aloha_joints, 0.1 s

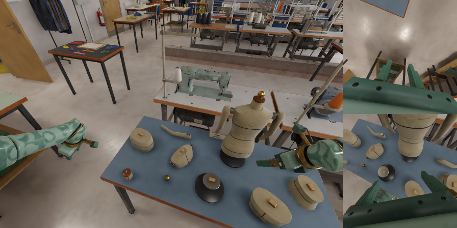R joints -7 64 -5 114 -142 69 -11, 409 -396 364, 49 15 -86, 29 -96 -1, 110. L joints 66 38 -99 55 -144 76 -92, 533 450 259, 12 44 -89, -97 25 -1, 43. Torso joints 545. Base. Head -2 41. Camera 103 -3 871, 75 -2 -66, -3 -100 0
[1.158, 0.665, -1.725, 0.955, -2.517, 1.323, -1.613, 0.39, -0.129, 1.109, -0.080, 1.997, -2.482, 1.206, -0.186, 1.00, 0.545, 0.000, 0.000, 0.000, -0.030, 0.720]

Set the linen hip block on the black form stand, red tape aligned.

[1.157, 0.657, -1.725, 0.944, -2.515, 1.324, -1.617, 0.39, -0.121, 1.106, -0.086, 1.986, -2.477, 1.204, -0.194, 1.00, 0.545, 0.003, -0.001, -0.010, -0.031, 0.721]
